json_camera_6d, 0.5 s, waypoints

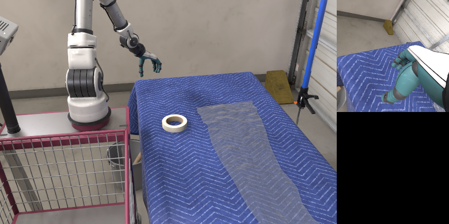R -103 -210 1718, 2 85 52, 75 -36 55, 72, tips 15 3 124, 21 90 126, 4 90 125, -12 91 121. Camera 1596, -2 -85 -52
{"arm": {"position": [-0.103, -0.210, 1.718], "rotation": [-0.658, -0.382, 0.649, 0.753, -0.356, 0.553], "gripper": 0.072, "thumb": [0.015, 0.003, 0.124], "index": [0.021, 0.090, 0.126], "middle": [0.004, 0.090, 0.125], "ring": [-0.012, 0.091, 0.121]}}

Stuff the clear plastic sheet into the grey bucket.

{"arm": {"position": [0.039, -0.164, 1.611], "rotation": [-0.132, -0.515, 0.847, 0.991, -0.086, 0.102], "gripper": 0.072, "thumb": [0.015, 0.003, 0.124], "index": [0.021, 0.090, 0.126], "middle": [0.004, 0.090, 0.125], "ring": [-0.012, 0.092, 0.121]}}
